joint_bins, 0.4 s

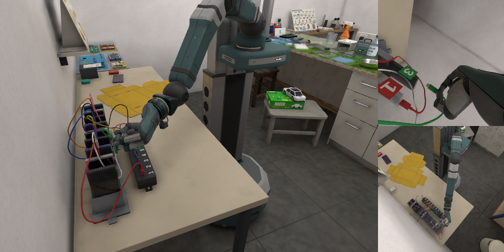R joints 56 65 74 -39 -83, 488 -692 220, -6 -98 -20, 100 -6 1, 0, tips 18 39 107, 19 52 109, 6 44 64. Torso joints 685. Base. Camera 1004 -698 556, -79 33 -51, 38 92 0

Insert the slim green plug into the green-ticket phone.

130 138 108 138 129 0 128 128 127 128 127 126 128 128 127 128 128 128 128
